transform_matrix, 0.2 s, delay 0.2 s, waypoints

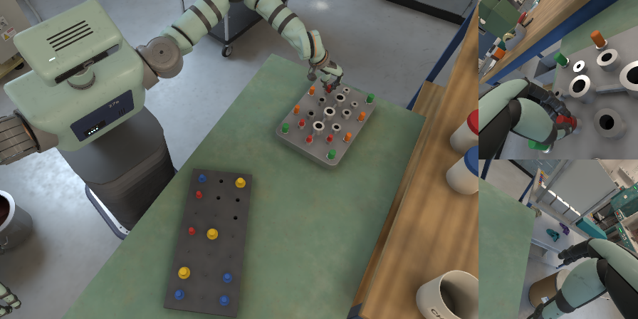R 507 -325 334, 0 0 -100, 98 -21 0, 81, tips 13 -10 103, 18 89 104, 3 90 105. L 473 633 62, 0 1 -100, -58 -82 -1, 4, tips 12 -31 104, 20 -47 105, 5 -48 105. Base. Camera 845 -125 908, -37 35 -86, 68 74 1
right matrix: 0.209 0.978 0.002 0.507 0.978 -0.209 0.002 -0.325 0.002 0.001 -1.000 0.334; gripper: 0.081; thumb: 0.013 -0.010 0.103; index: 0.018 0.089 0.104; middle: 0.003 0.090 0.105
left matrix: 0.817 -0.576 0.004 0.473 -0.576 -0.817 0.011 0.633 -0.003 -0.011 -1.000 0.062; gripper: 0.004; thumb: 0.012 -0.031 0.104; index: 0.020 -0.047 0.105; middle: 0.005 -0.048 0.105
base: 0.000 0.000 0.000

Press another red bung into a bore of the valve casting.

right matrix: 0.209 0.978 -0.005 0.507 0.978 -0.209 0.002 -0.324 0.001 -0.006 -1.000 0.335
left matrix: 0.809 -0.587 -0.004 0.474 -0.587 -0.809 -0.001 0.633 -0.003 0.003 -1.000 0.051; gripper: 0.000; thumb: 0.014 -0.043 0.100; index: 0.019 -0.041 0.103; middle: 0.005 -0.042 0.103
base: 0.000 0.000 -0.001
